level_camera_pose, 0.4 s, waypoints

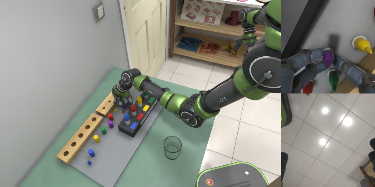R 565 854 1002, 0 100 0, -21 0 98, 126, tips 0 -75 146, 12 74 147, -12 74 147. L -159 909 690, 3 100 0, -100 3 4, 9, tips 0 15 146, 12 -15 147, -12 -7 147. Base. Camera 935, -6 76 65, 100 8 0
R641713500500600500479500598126t500500500i500500500m500500500 L460727422503600500400503504009t500500500i500500500m500500500 B500500500

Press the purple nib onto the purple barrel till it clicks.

L464713424504600499400504504000t500490496i500510498m500505497
